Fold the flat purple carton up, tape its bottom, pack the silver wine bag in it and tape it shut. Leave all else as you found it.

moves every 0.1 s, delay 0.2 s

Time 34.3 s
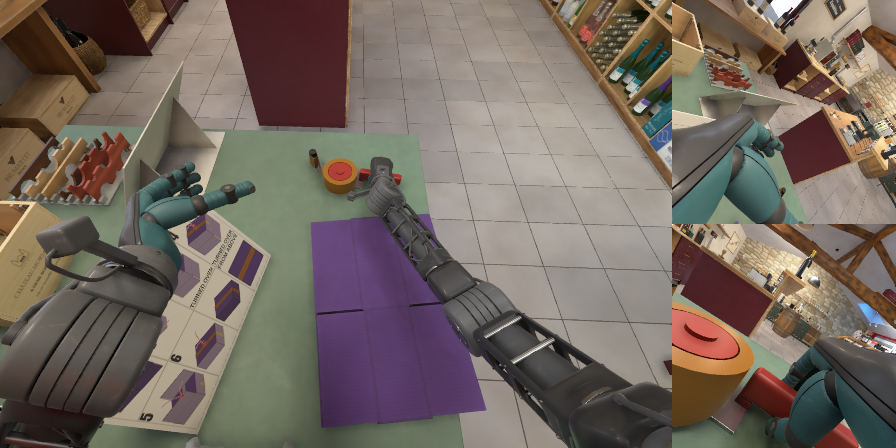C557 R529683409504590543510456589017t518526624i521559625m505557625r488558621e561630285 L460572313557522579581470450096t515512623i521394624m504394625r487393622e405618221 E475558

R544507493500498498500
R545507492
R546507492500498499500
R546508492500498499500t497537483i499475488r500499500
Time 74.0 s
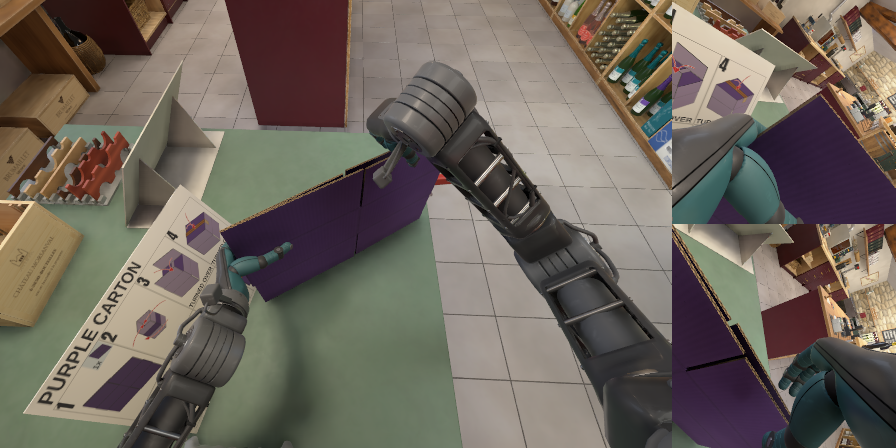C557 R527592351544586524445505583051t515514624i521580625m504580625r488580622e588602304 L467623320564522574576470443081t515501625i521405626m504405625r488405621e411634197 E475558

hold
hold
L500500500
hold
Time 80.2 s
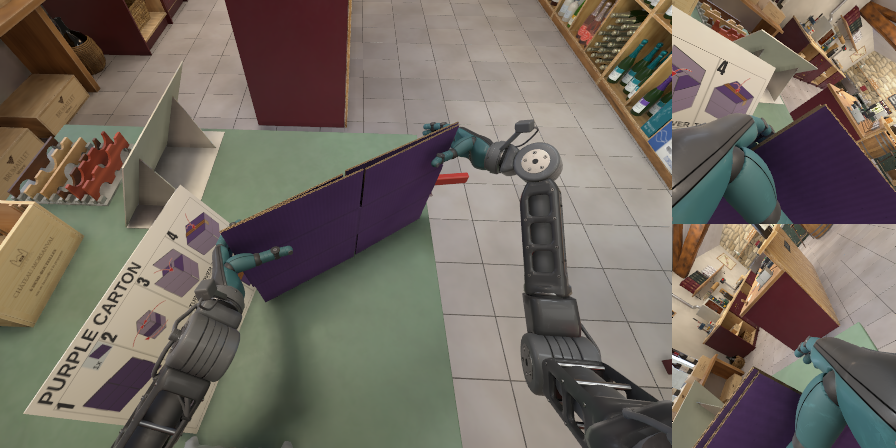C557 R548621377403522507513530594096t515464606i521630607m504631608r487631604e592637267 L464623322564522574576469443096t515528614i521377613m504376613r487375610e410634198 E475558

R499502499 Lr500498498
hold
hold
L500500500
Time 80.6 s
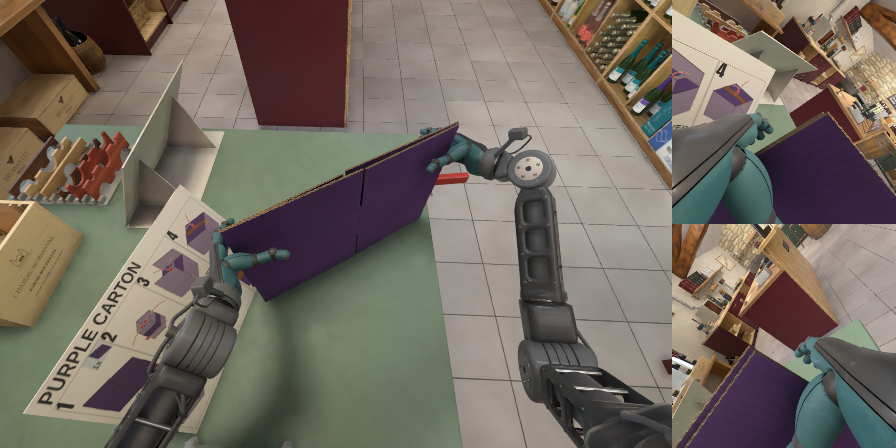C557 R546622376403522507514530594096t515464606i521630607m504631608r487631604e591639265 L463623323564522574576470443096t515536606i521370607m504370608r487369604e409633198 E475558

R498500499 L501500501
R496500498 L503500501
R495501497 L503500501
R495501497 L503500502499499500500
R495501497 L503500502
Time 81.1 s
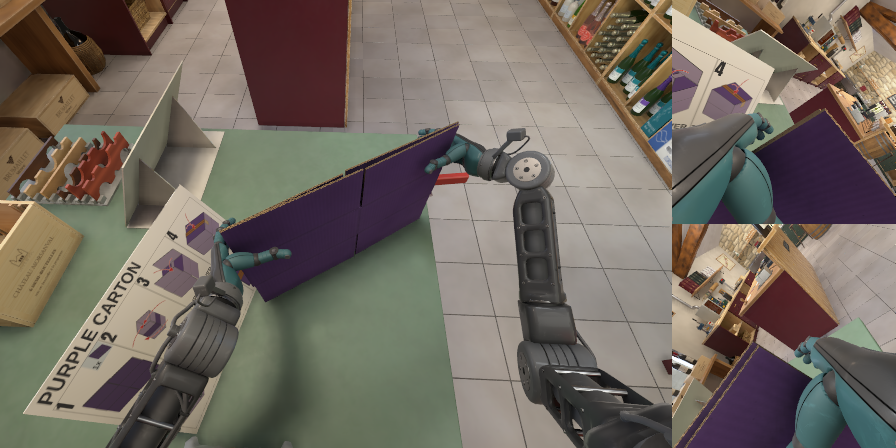C557 R545622375403522507514530594096t515464606i521630607m504631608r487631604e591639264 L464623323564522574576469443096t515536606i521370607m504370608r487369604e409633199 E475558

R495500497 L504499502
R495500497 L504500503
R495500497 L505500503
R495500497 L505500503
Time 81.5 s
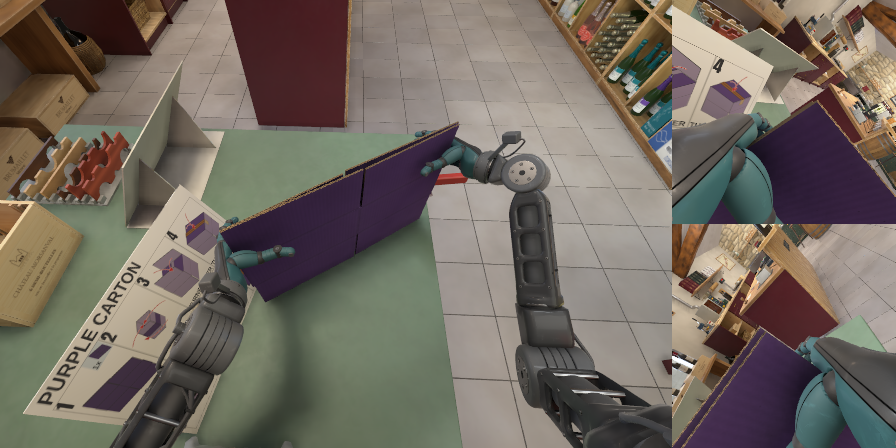C557 R543623374403522507514530594096t515464606i521630607m504631608r487631604e590640263 L466623324563523574577469444096t515536606i521370607m504370608r487369604e411634200 E475558

R495500497 L505500503
R494500496 L507500503
R492500496 L509500504
R490501496 L510500504
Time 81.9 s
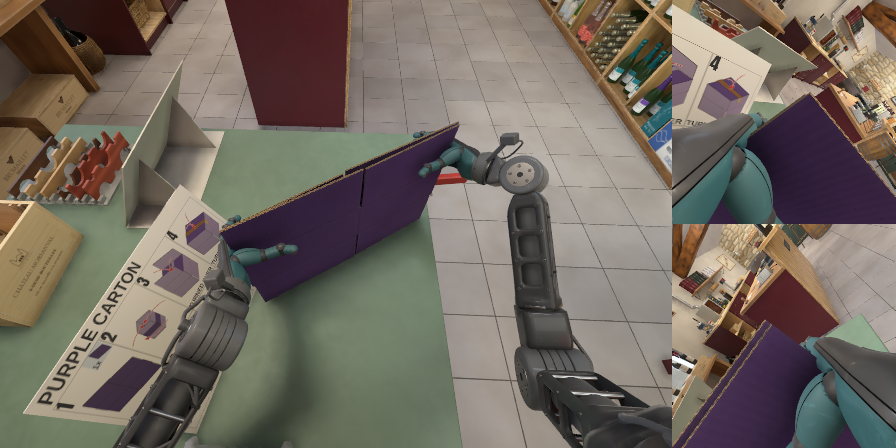C557 R542623373403522507514530594096t515464606i521630607m504631608r487631604e590640263 L467623325563523574577469444096t515536606i521370607m504370608r487369604e412634201 E475558

R490501496500500500500 L510500504
hold
hold
R489501496 L511500503
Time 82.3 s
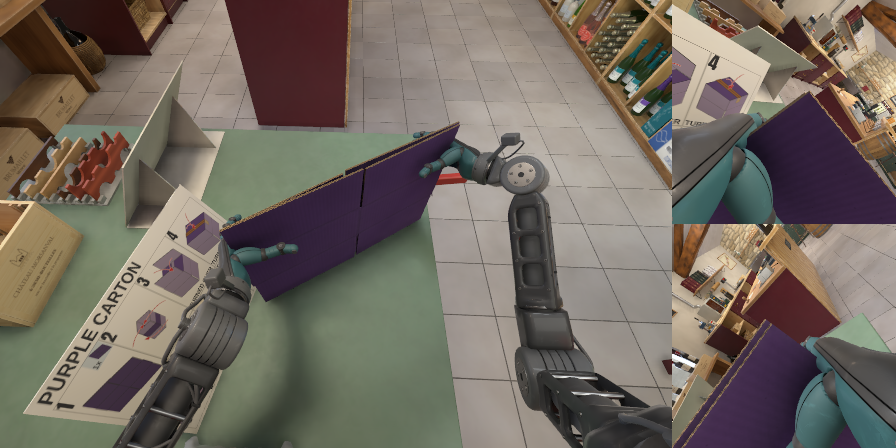C557 R542622373403522506513530594096t515464606i521630607m504631608r487631604e590640262 L467623325564523574577469444096t515536606i521370607m504370608r487369604e412634202 E475558

R488501496 L512500504
R487501495 L513500505
R486502494 L514500505
R486502494 L514500505
R490503496 L510500504
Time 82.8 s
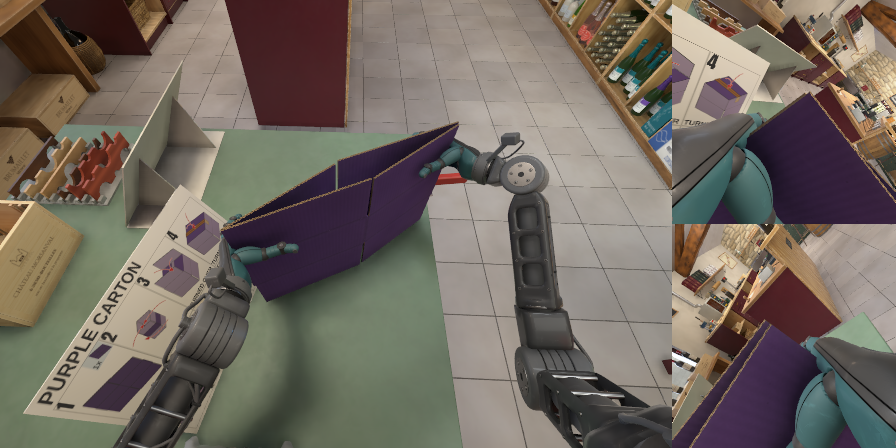C557 R540622372402521506512530595096t516463606i521630607m504631608r487631604e590640262 L468623326564523573576469443096t515536606i521370607m504370608r487369604e413634203 E475558

R490503496 L509501503
hold
hold
Rt499501501
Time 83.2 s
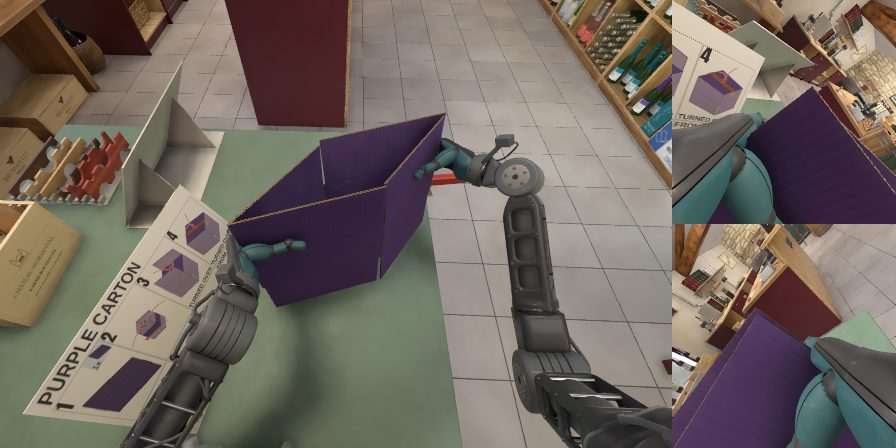C557 R538622371403522506513530594096t516463606i521630607m504631608r488631604e589641262 L470622327564523574577469444096t515536606i521370607m504370608r487369604e415635204 E475558

hold
Ri499499500
Rt498501501r500500501
R495504498500500500500
R496507497501498499500 L504504501500502502500
R496510496503496498500 L505508501501503503500e496497501
R496515495505492497500 L506514500501505505500
R495520493506488496500t499500500 L506517498501507507500
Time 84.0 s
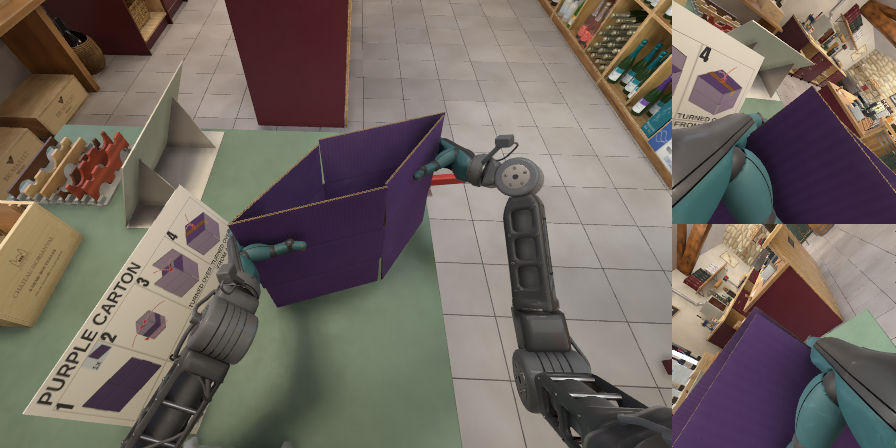C557 R538622371403522505511529595096t515464606i521629607m504631608r488631605e589640262 L471623327564524573576470443096t515536606i521370607m504370608r487369604e415635204 E475558

R496522493506486496500t500500499 L506519498501508508500
R497521494506486496500t501500500i500500501 L507519499500508508500
R498520493506486496500t501500500r500500499 L508519499500508508500t500500501
R496521492507485496500 L507520499501509508500
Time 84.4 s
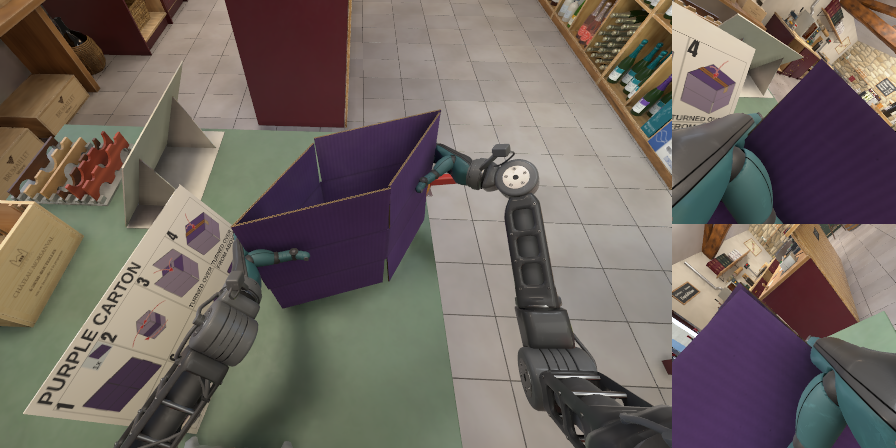C557 R539630369405529490496519598096t514464606i521630607m504631608r488631605e592639264 L473630326569530566572479434096t515536606i521370607m504370608r487369604e410632203 E475558

R495522492507485496500 L507521499501509508500
R495521493506485496500i501500500 L507521499500508509500
R496521493506485495500 L508520499500508509500t499500500e494493505
R499519494507485495500 L507518499501508508500e493492505
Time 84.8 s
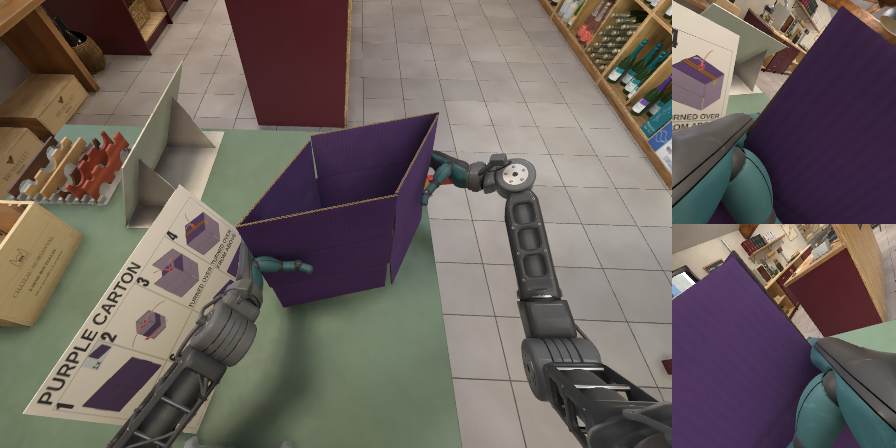C557 R539636366409535476479511597096t515464607i521630607m504631608r488631604e593637266 L475636325572536559567487426096t516536606i521370607m504370608r487369604e408630203 E475558

R499521493507486495500 L507519498501508507500
R499519493506487496500 L506519498500508507500
R500515495505489496500 L505515498500507506500
R500510497504492497500 L504510500501505505500
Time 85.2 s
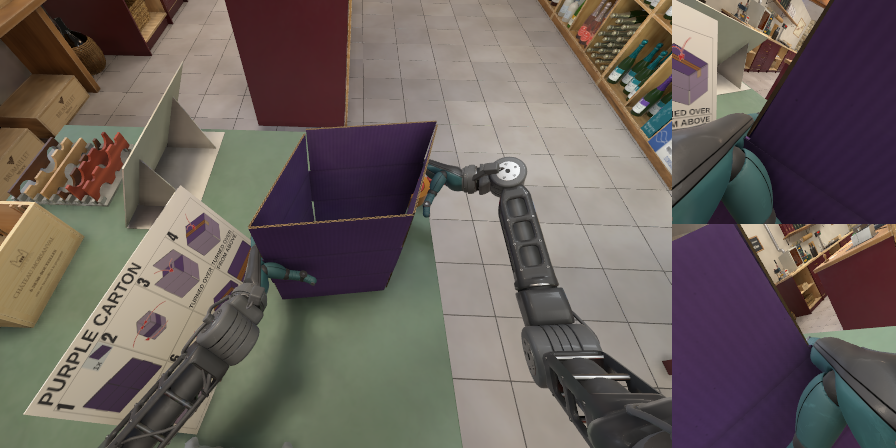C557 R539646363420545461457503590096t515464607i522630607m504631608r488631604e593634272 L478645324574546550557497418096t515536607i521370607m504370608r487369604e404627206 E475558

R499506497502495498500 L503506499
R499503498
Ri499500499
R499501499500500500500 Lt500501499
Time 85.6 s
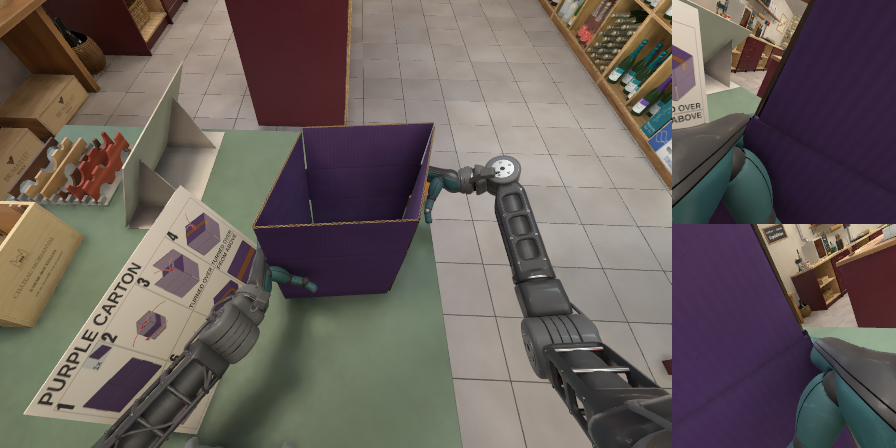C557 R539649361426550455448500585096t515464607i522630607m504631608r488631604e593633274 L479649324574550546552500415096t515536607i521370607m504370608r487369604e403626206 E475558

hold
R499501498 L504500500500499500500
R499501497500499500500i500500501 L508500500
R499501495500498500500 L513500500500498500500
R499501494500497499500i501500501 L516501501500497500500t499499500
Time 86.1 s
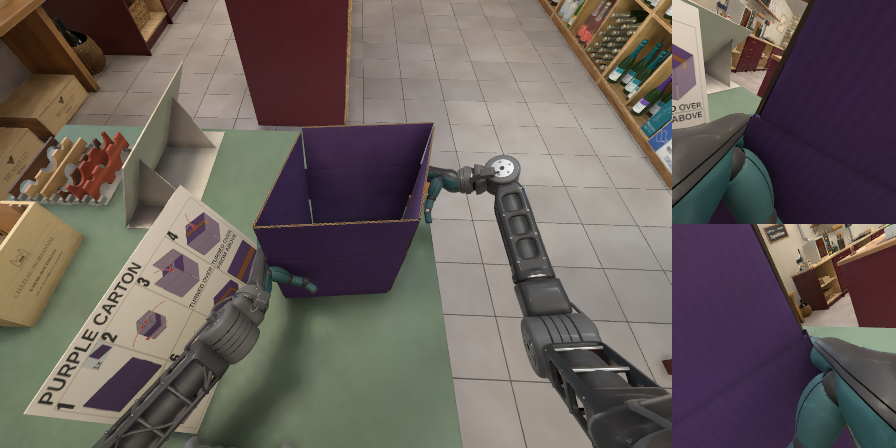C557 R539649361426550455448500585096t515464607i521630606m504631608r488631604e593633274 L480649324574550546553500415096t515537606i521370607m504370608r487369604e405627207 E475558

R499501493500497499500 L520500501499497500500
R499500493500497500500 L521500500499497500500t500499500
R499500493500497500500 L521501500500497500500t501499501e517510505
R499500493500497500500 L520501500500497500500e517509506
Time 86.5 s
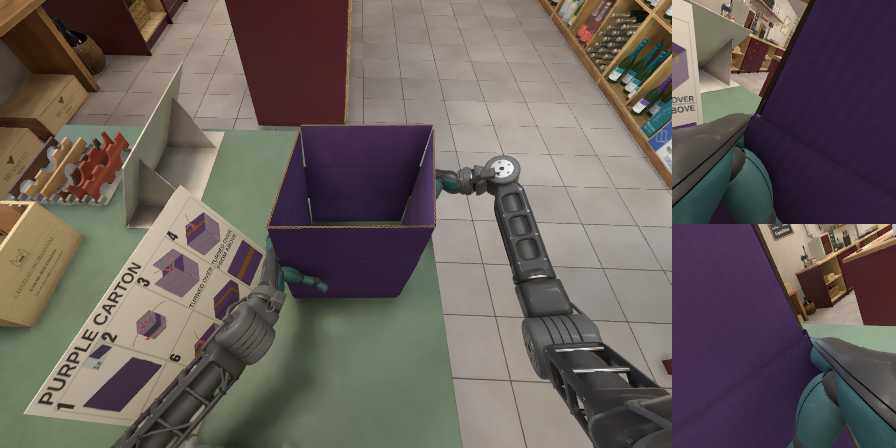C557 R539649359428550452445500583096t515464607i521630607m504631608r488631604e594633274 L487649324572550548555500417096t514537605i521370607m504370608r487369604e411631208 E475558

R499500493500497500500 L520500501500497500500e519509505
R499500493500497500500 L521500501500497500500e519508505
R500500493500497499500 L520500501500498500500i501504502
R499500494500497499500 L518500501500498500500i502505503
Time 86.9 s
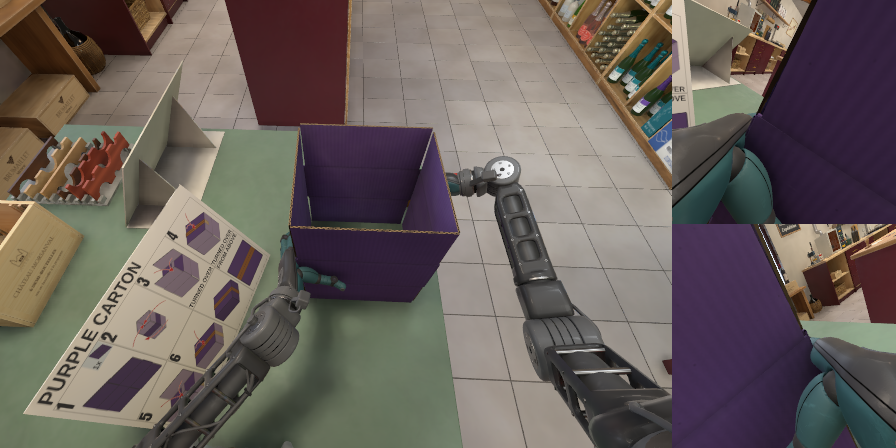C557 R539649356430550449441500581096t515464607i522630607m504631608r488631604e594633273 L494649324570550551559500419096t515536606i520367604m504370608r487369604e419635210 E475558

R499500494 L516500501i502505504
R500500494500498500500 L515500500500499500500i503506504
R499500495500498500500t501500500 L516499500i503508506
R498500496 L516499501500500500500i503510507
